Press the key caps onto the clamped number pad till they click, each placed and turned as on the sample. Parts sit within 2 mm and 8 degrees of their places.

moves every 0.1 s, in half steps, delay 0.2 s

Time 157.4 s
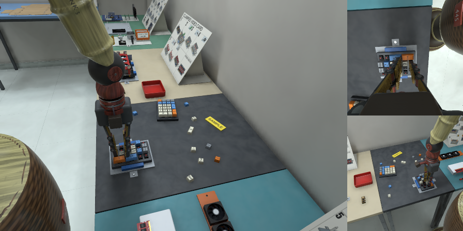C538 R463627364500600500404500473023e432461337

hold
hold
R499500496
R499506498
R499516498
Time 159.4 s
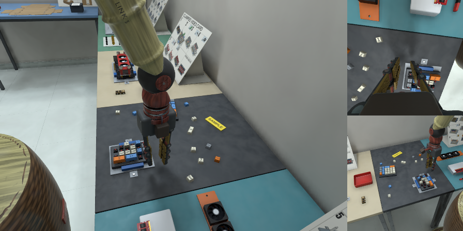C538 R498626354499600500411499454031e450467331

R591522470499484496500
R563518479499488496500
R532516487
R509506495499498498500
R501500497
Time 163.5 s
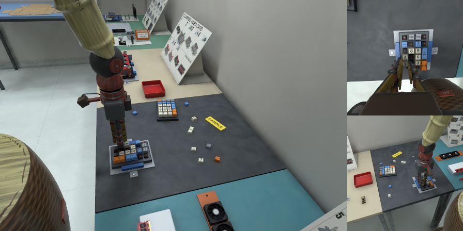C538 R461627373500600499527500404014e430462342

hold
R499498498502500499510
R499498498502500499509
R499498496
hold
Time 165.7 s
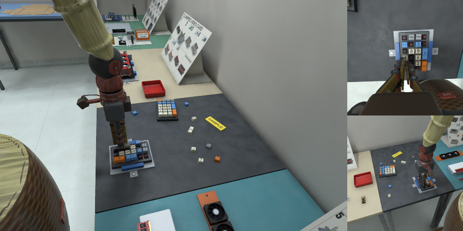C538 R461627373500600501527500404003e431463342

R497484505498498501500
R501476527500492500500
R500474552502486499500
R501486580500480500500
R506496601500474500500
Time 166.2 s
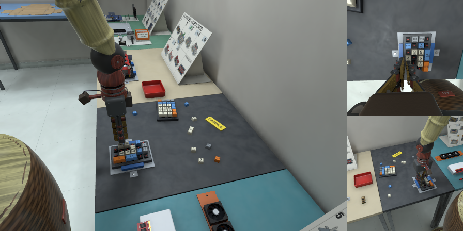C538 R461624379500600500532500405006e429462343

R508508613500472500500
R508514613503472501500
R508516613503472501500
R507518609502472499500
R504518602502474499500
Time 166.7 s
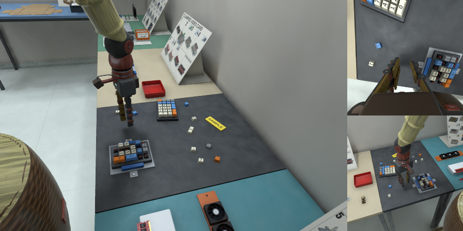C538 R463627407500600499553499415031e431470359

R504518587502478499500
R504514558504484501500
R501512529
R500506506
R500498500502500499500
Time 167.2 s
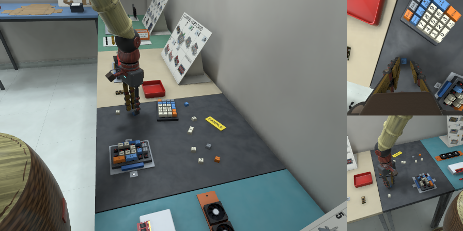C538 R464632426500600499567500425031e432478371

hold
hold
hold
R499506498500498500479
R499512496
R499510496
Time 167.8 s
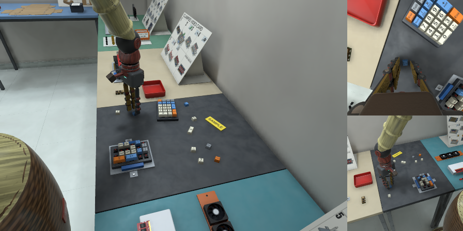C538 R464633427500600500567500426031e432479372

hold
hold
hold
hold
hold
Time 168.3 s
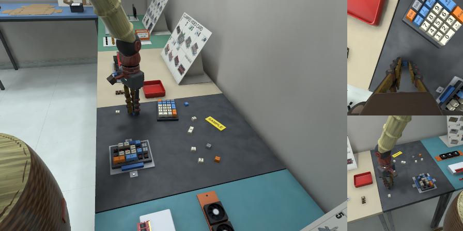C538 R464634426500600500567500426015e433480372

R501492496
R500482487500496500495
R506462462500482500500
R514446432500468500500
R521446398500450500500
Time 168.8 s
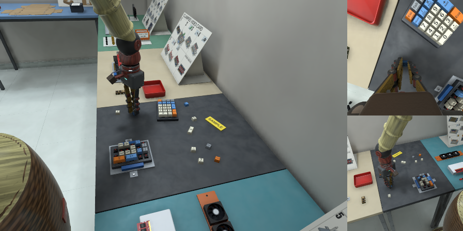C538 R465632424500600499571500429014e432477369

R526458374500438500500
R530474362497432499500
R532482361497430499500
R530492362497430499500
R531496363497432499500
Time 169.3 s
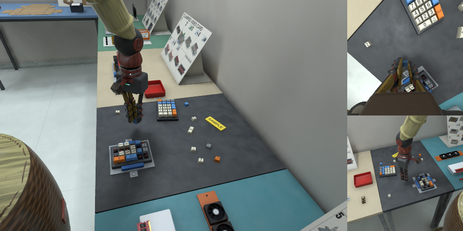C538 R471622394500600501597501474014e433465350

R526502374497436499500
R523504391497446499500
R515508425497464497500
R508508460497480497500
R501504485497490499500
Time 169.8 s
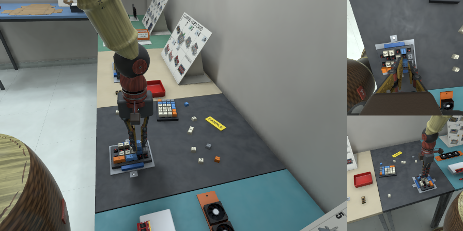C538 R478623365499600501597500523014e437462335

R500500494
hold
hold
hold
R499506498
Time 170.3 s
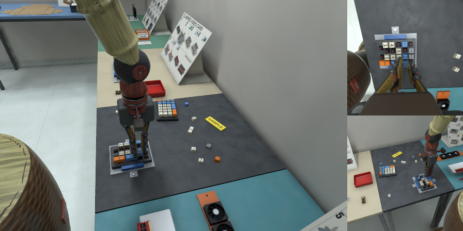C538 R478624363500600500596500528014e438462335

R501514497500502500500
R499512498
hold
hold
hold
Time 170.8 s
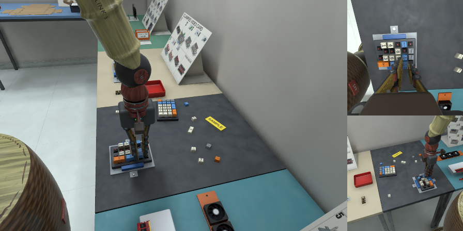C538 R478627363500600500596500527014e439464336

hold
R499498498500500500510
R499498498500498500509
hold
hold
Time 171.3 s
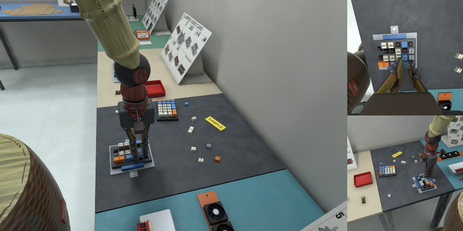C538 R478627363500600500596500527014e439464336

hold
hold
hold
hold
hold
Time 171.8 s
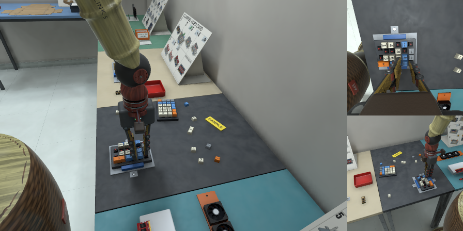C538 R478627363500600500596500528024e439464336

hold
hold
R499492496500500500484
R499488496
hold
hold
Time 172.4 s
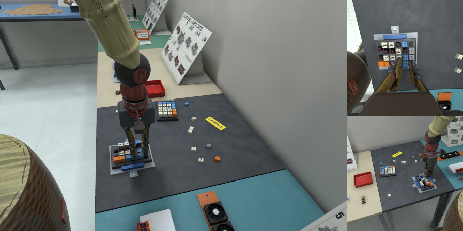C538 R478626363500600500596500528013e439463336

R499500498
R499506498
R499516498
R499524498
R499518498
